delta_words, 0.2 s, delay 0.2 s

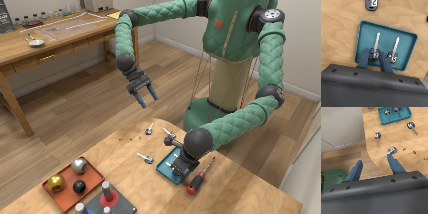R -33 625 770, 54 71 -45, -64 0 -77, 70. L 87 707 464, -20 96 17, 64 0 77, 29. Camera 726, 2 65 76, 100 -3 0

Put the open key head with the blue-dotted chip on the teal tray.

R right 0 L down 1 open 15
